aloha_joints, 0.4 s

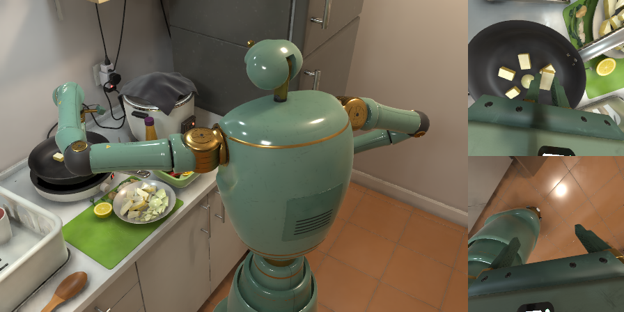R joints -16 74 -37 136 50 -77 85, 182 -321 711, 0 0 -100, 0 -100 0, 110. L joints 105 81 -89 88 132 -120 -49, 442 533 998, -1 -2 -100, -99 12 1, 22. Torso joints 287. Base. Camera -798 551 1869, 71 -33 -61, -41 -91 1
[1.835, 1.411, -1.558, 1.541, 2.311, -2.089, -0.851, 0.20, -0.283, 1.295, -0.643, 2.377, 0.876, -1.337, 1.476, 1.00, 0.287, 0.000, 0.000, 0.000]

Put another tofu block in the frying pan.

[1.813, 1.299, -1.605, 1.106, 2.229, -1.988, -1.002, 0.19, -0.284, 1.294, -0.644, 2.375, 0.876, -1.337, 1.475, 1.00, 0.288, 0.000, 0.000, 0.000]
